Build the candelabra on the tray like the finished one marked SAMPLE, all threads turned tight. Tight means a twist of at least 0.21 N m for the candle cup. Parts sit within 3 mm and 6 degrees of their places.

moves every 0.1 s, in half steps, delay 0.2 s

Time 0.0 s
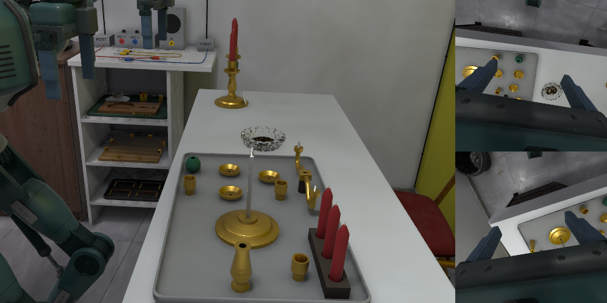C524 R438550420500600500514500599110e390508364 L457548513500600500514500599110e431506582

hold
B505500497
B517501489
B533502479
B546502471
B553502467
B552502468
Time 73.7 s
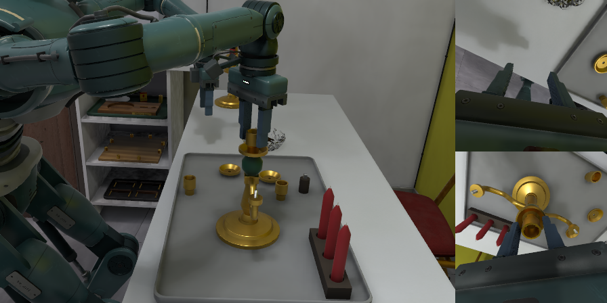C524 R513579436500600500440500580038e465527378 L486601545500600500525500403060e439528601

hold
R500502500
R500504500
hold
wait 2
R500500500500544500483e498488502
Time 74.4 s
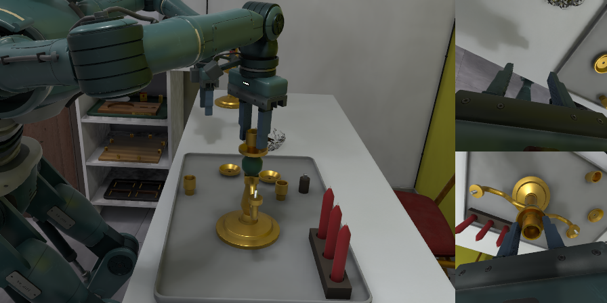C524 R513579436500600500441500581038e465527378 L486601545500600500525500403060e439528601

R500500500500586500500
R500498502500602500500
R502498500500602500500
R502498500500602500500
R502498500502602500500e496488500
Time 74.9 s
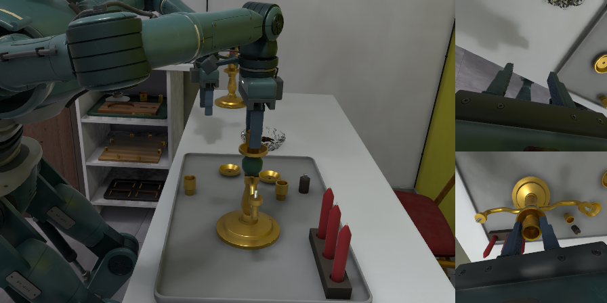C524 R513579436500600500507500600029e464525379 L486601545500600500525500403060e439528601

R500498498502604500490
R500498498502604500500
R500498498502602500500
R500498498502602500500e498488502
R500498498502604500500
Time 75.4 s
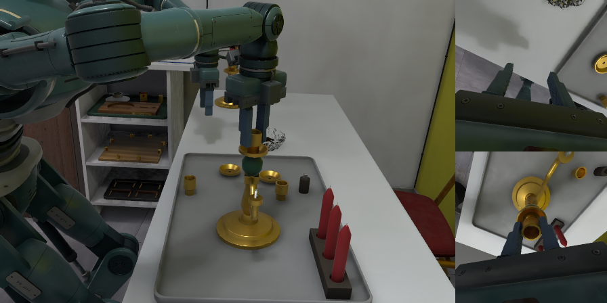C524 R513580436500600500580500559029e464523379 L486601546500600500525500403060e439528601

R500498498500604500500
R500498498500604500500
R500498498500602500500e494484500
R498498498500602500500
R498498498500602500500
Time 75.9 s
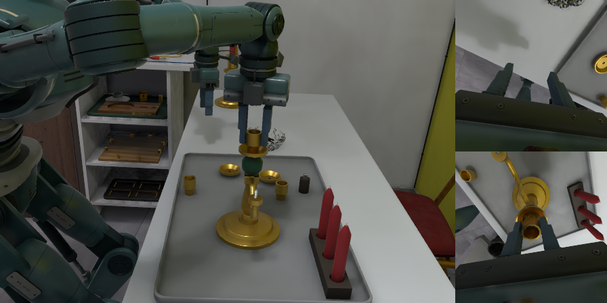C524 R513580436500600500595500467029e464521379 L486601545500600500525500403060e439528601

R498498498500602500500
R498498498500602500500
R498498498500604500500e494484502
R496498500500604500500
R496498500500602500500
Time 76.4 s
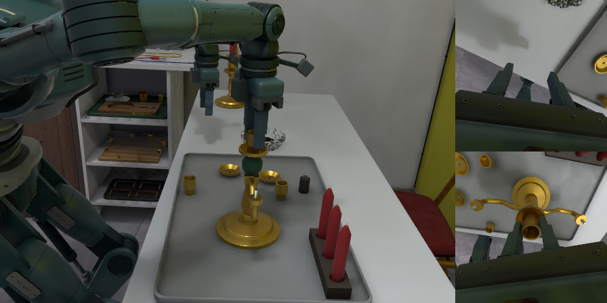C524 R513580436500600500518500402029e463517381 L486601545500600500525500403060e439528601

R496498500500602500500
R496498500500602500500e494482504
R496498502500604500500
R496498502500604500500
R498498502502598500500
